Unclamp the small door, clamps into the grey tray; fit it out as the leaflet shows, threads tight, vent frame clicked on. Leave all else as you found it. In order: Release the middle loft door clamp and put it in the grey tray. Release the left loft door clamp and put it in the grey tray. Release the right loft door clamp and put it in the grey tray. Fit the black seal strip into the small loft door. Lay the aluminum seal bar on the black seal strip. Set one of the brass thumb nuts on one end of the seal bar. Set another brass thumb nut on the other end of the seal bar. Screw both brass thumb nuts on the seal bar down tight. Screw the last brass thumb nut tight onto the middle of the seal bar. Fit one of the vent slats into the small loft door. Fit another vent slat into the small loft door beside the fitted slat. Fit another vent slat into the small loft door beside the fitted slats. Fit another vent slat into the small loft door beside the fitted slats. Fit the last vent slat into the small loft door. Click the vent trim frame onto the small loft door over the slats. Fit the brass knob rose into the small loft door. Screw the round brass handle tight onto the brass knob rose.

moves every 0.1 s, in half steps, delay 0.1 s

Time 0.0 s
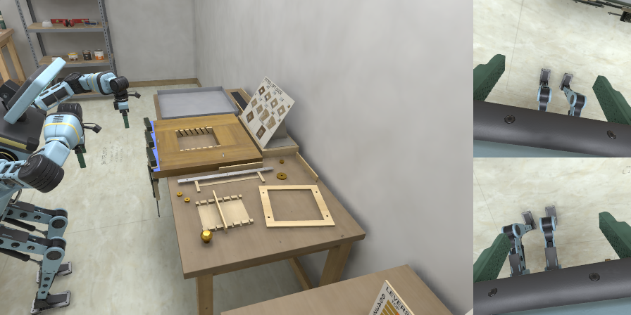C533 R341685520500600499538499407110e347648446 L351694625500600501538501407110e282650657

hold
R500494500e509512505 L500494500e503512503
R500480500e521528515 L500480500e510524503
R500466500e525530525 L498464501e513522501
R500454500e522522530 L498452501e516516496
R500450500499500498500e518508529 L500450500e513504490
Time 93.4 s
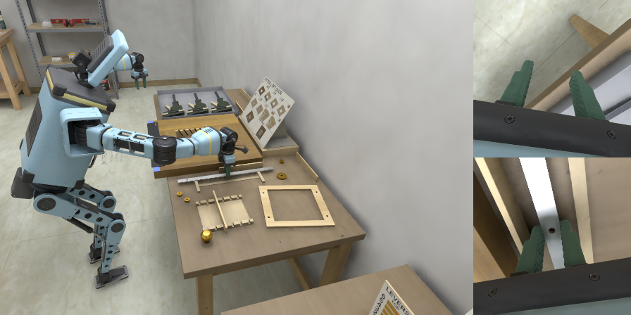C533 R492726557501600500528500404021e429664513 L330704785500600500568500574046e287652720

R498430501
R489420504500496500500
R460430520500484500500
R431452538500470500500e492478469
R408476549500462500500e492486469
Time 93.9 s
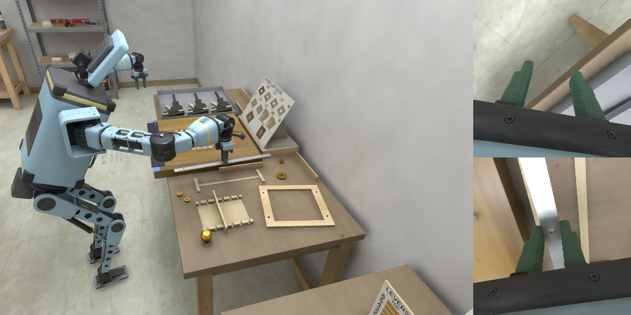C533 R487708561501600500536500407021e429658510 L330704785500600500568500574046e287652720

R395490556498458501500
R390500558499454503500
R389502561501454502500
R388502559501454502500
R388500559499454503500e506498521
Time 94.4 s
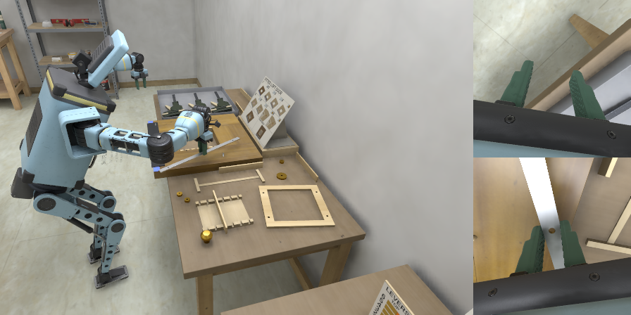C533 R458706576502600500570499429021e428657505 L330704785500600500568500574046e287652720

R389500561499454503500e509494533
R389500561500454500500e510498543
R388502559500454500500e512502551
R388500559501454502500e512502558
R390498560501454502500e511500571
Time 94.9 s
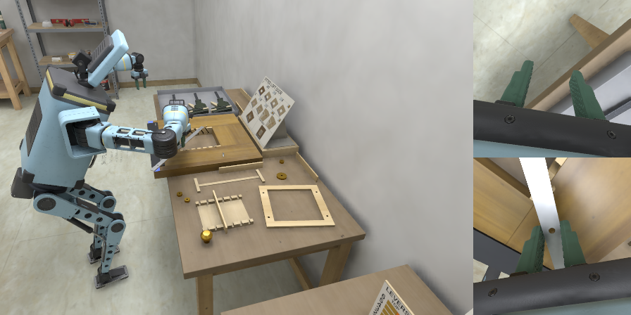C533 R428706592501600500594499465021e430657514 L330704785500600500568500574046e288652720

R390500560500454500500e508500581
R390500560498454501500e505500588
R392500559499456503500e497498598
R395500556501458502500
R402498551501460502500
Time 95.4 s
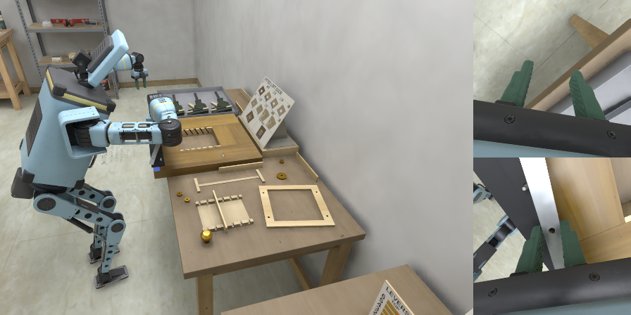C533 R398706609500600500600500508021e431657537 L330704785500600500568500574046e287652720

R425498540500468500500
R452500525500480500500
R478500511
R494500502501498502500
hold
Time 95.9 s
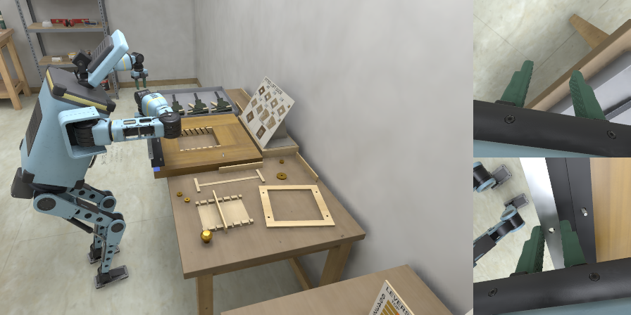C533 R383706616500600500596500528021e428657554 L330704785500600500568500574046e287652720

hold
R517502506
R536508510
R550512513500502500500
R553514514501502497500
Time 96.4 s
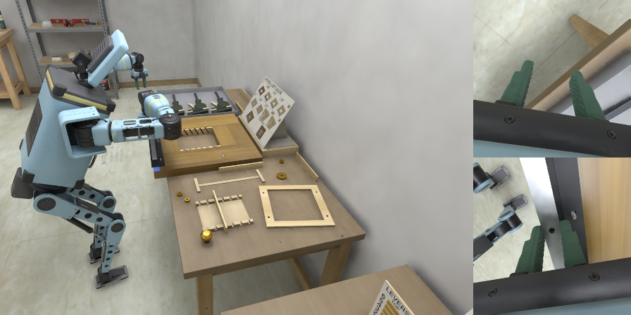C533 R388707618499600500596501528021e428658552 L330704785500600500568500574046e287652720

R534518510
R512520504
R503512501
R500504500e501496497
Re500494500
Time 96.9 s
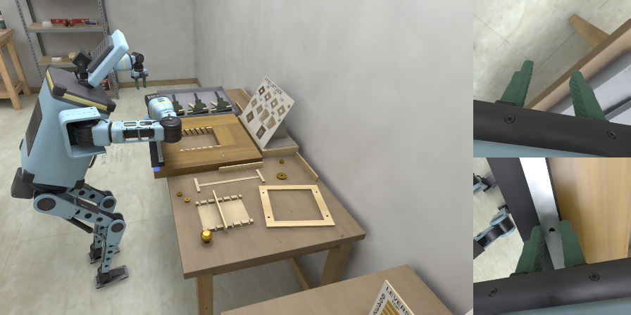C533 R395712619501600500596499527021e429660550 L330704785500600500568500574046e287652720

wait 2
R500500500
R498502501499500503500
R498506501
R500508500
R501510497
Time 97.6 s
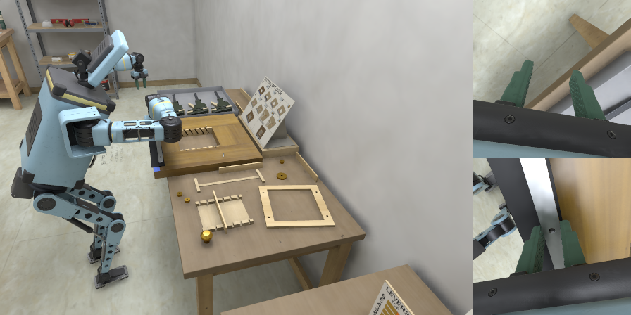C533 R394712620500600500596500528021e429660550 L330704785500600500568500574046e287652720

R500500500
hold
hold
hold
hold
hold
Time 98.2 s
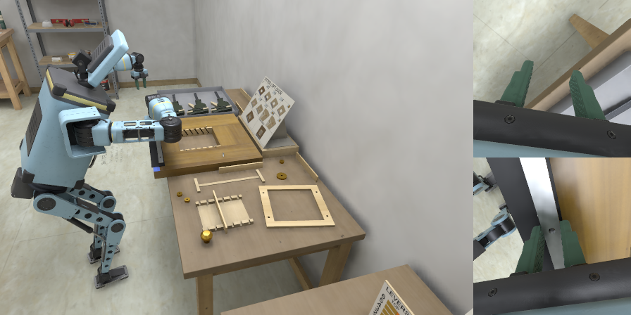C533 R394712620500600500596500528021e429660551 L330704785500600500568500574046e287652720

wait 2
R500502500
R499504498
R499504496
R498504494
R500504494
hold
R502502499
R504502500
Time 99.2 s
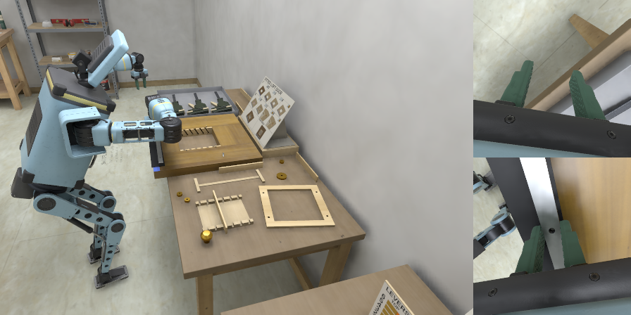C533 R394713619500600500596500527021e429661550 L330704785500600500568500574046e287652720

R505502502
R503502503
R500500504
R498502505
R497504503
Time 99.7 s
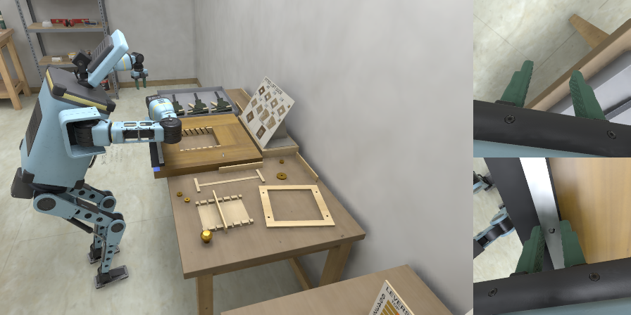C533 R395714619500600500596501528021e429661550 L330703785500600500568500574046e287652720

R498504501
R499504498
hold
hold
hold
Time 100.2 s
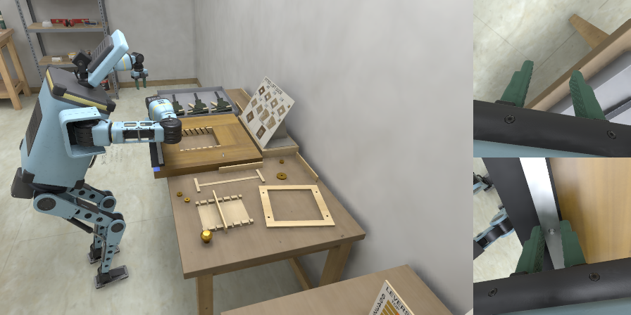C533 R394715619500600500596500528021e429662550 L330704785500600500568500574046e287652720

hold
R500500500
R500504500502500499500
R500506500
R500506500
R500508500
R500508500
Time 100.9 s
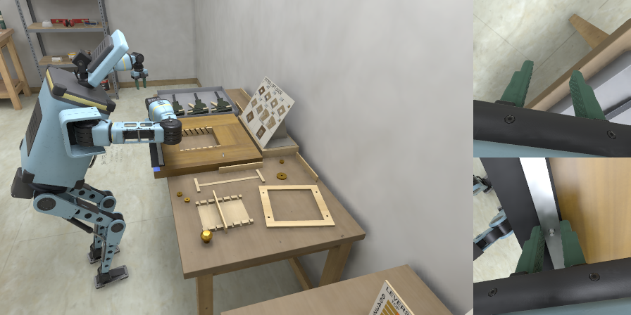C533 R394716619500600501596500528021e429662550 L330704785500600500568500574046e287652720

R500508500
R500500500
hold
hold
hold
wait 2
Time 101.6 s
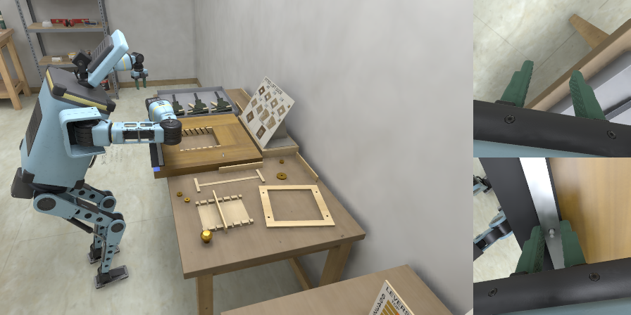C533 R394716619500600501596500528021e429663550 L330704785500600500568500574046e287652720

R500500500499500498511
hold
hold
hold
R500488500 L500500500500492500500
R500468500 L500500500500478500500
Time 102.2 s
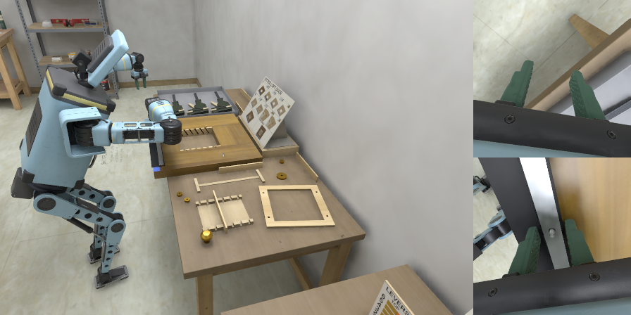C533 R394716619501600500596499528032e429663550 L330704785500600500568500574046e287652720

R508454510500486500514 L502502499500460500500
R521452526498460501500 L502504499498442501500
R532464543498436501500 L503504501498442501500
R542480552500420500500 L503502501500456500500
R545492555500412500500e489490537 L502500499500474500500
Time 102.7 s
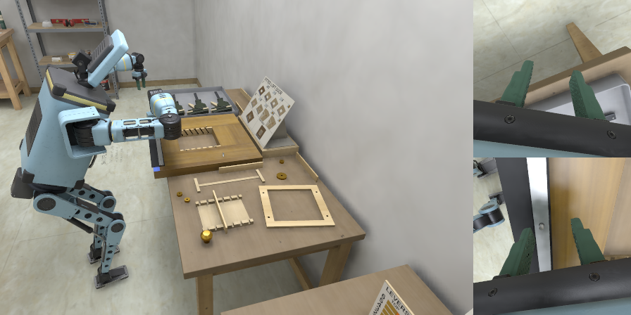C533 R399706624500600500585500553046e428657554 L330704785500600500534500594046e289653720

R545494555500410500500e488488535 L500500500500488500500
R539494551500422500500e486492536 L500500500
R530496538500444500500e489496526
R517500521502466499500e494498517
R507500508502486499500
